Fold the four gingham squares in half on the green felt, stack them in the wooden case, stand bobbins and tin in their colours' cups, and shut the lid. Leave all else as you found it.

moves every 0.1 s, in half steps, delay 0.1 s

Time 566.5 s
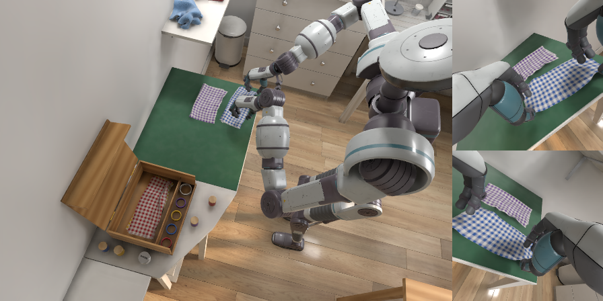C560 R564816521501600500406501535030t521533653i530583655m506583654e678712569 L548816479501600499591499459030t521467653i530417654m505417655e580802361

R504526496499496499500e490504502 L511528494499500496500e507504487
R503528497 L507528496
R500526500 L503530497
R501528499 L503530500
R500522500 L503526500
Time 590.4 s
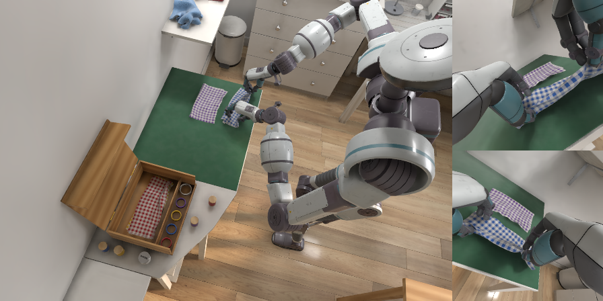C560 R560813519500600500406500533000t523553653i530574653m506562655e675713569 L539824484474595519587531462036t521470653i530414654m506414654e586805350

L494504503480496481500
L496504501484498485500e482492533
L499504501488498489500
hold
L499498501
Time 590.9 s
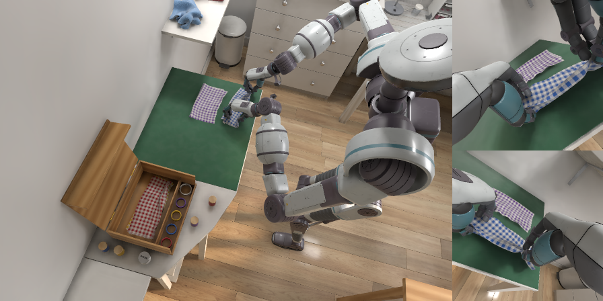C560 R560812519500600500406500533000t523553653i530574653m506562655e675713569 L539825484485599506591516462036t521470653i530414654m506414654e583803358

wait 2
L501500499t500497500i500502500m500503500
L504502499500500497500t500495500i500504500m500505500
L506502497499500496500
L506502497t500496500i500504500m500505500
L506502497499500499500t500496500i500504500m500505500
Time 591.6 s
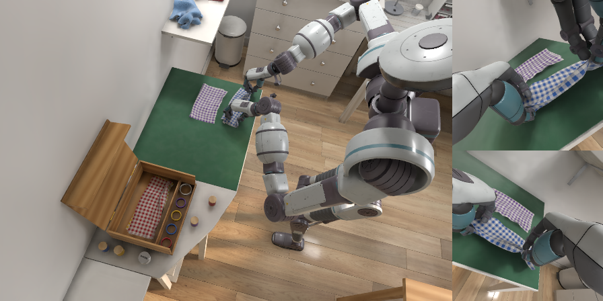C560 R560812519500600500406500533000t523553653i530574653m506562655e675713569 L540825483487599506591514462027t521466653i530418654m506418654e583804358

L507502496499500499500i500504500
L506500497499502496500t500496500i500504500m500505500
L506502497t500496500i500504500m500505500
L506502497t500496500i500504500m500505500
L507502498499500499500t500496500i500504500m500505500
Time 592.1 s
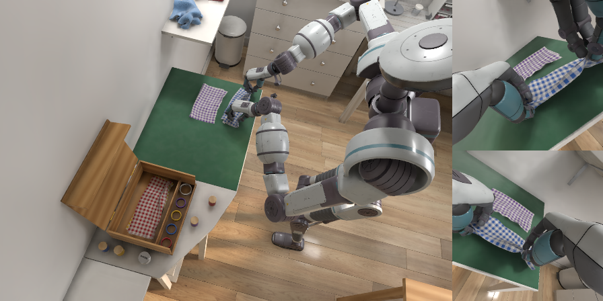C560 R560812519500600500406500533000t523553653i530574653m506562655e675713569 L541826482489599505591512461015t521460653i530424654m506426654e584804358

L507502498497500497500t500496500i500504500m500505500
L504502499t500496500i500504500m500505500
L503502497t500496500i500504500m500505500
Lt500496500i500504500m500505500
Lt500496500i500505500m500505500
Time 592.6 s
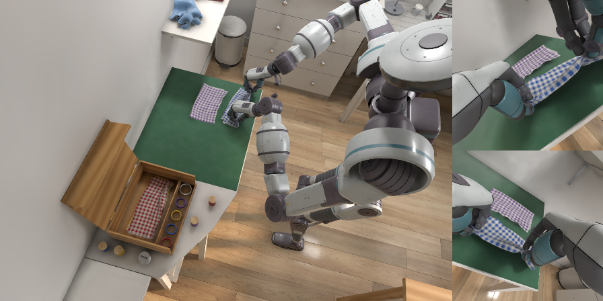C560 R560812519500600500406500533000t523553653i530574653m506562655e675713569 L543826482490599504591510461002t522454653i530430654m506433654e584804358

Lt500496500i500505500m500505500
Lt500495500i500505500m500504500
Lt499495500i500506500
Lt500493499i500507499
Lt500493498i500505498m500503499
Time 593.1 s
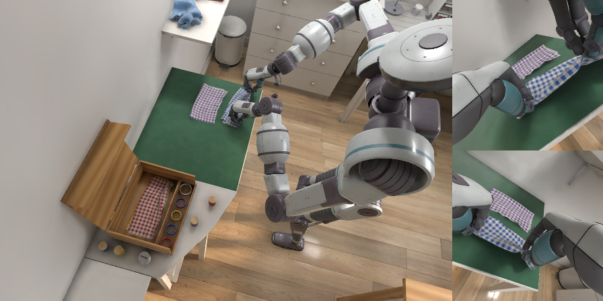C560 R560812519500600500406500533000t523553653i530574653m506562655e675713569 L543826482490599504591510461000t522452655i530434656m506438655e584804358

Lt500489496i499508497m500504498
Lt501486496i499509497
Lm501503498
hold
R500498500 L500498500501500499500
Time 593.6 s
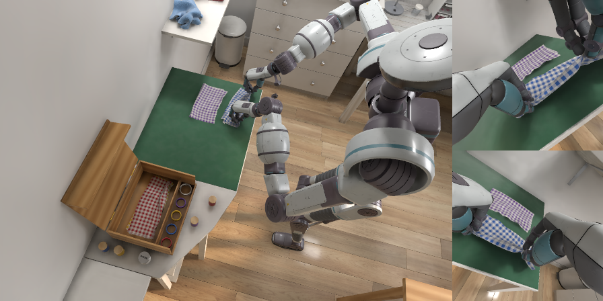C560 R560812519500600500406500533000t523553653i530574653m506562655e675713569 L543826482490599504591510461000t521453655i530435655m506439655e584804358

R500494500500502500500 L500492500
R499490501500502503500 L500486500499502499500
R500486503501502504500 L500478500
R499480504503504506500 L499468499499504499500
R497474503503504508500 L499460499500504497500e480490503
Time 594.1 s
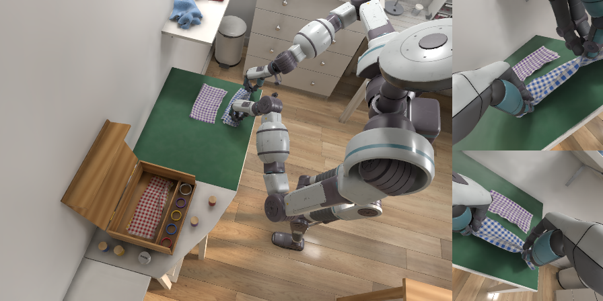C560 R560810519498600501406498535000t523553653i530574653m506562655e677712570 L543823482491600504591509460000t521453655i530435656m506439655e583804359

R493468499503504508500 L496454496500506497500
R490466499503500506500 L494452494499506496500
R487462496501498504500 L494452494499506496500
R484460496500496503500 L493450493497506497500
R481458493500496503500 L494452492
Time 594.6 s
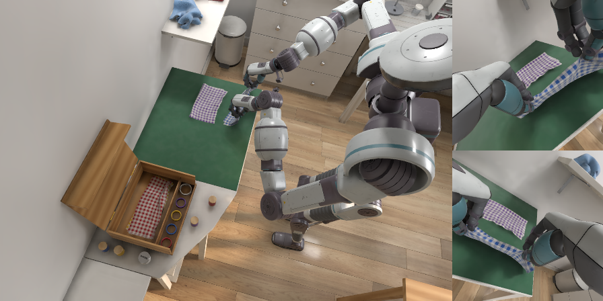C560 R558802519493600503407492535000t523553653i530574653m506562655e678710570 L542811481494600504589507455000t521453655i530435656m506439655e578801360

R479458491501496504500 L491450492500502500500e477488506
R479462488501496504500 L489450492503498503500e477488506
R477464486501496504500 L486448489501496504500
R477470486501498504500 L484450488501496504500
R478474485501498504500 L480452486501496504500
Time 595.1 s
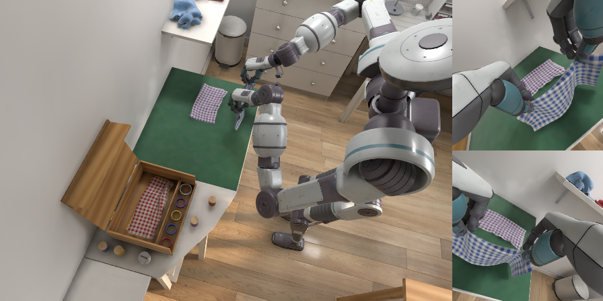C560 R552792516489599503406489532000t523553653i530574653m506562655e676709570 L539798478493600504589508455000t521453655i530435656m506439655e573798362

R477478483 L478460482501496504500
R476478482500498503500 L477464481501496504500
R474480481500498503500 L477470481501496504500
R474480478501496504500 L477472478501496504500
R474480475 L475474474e481490482
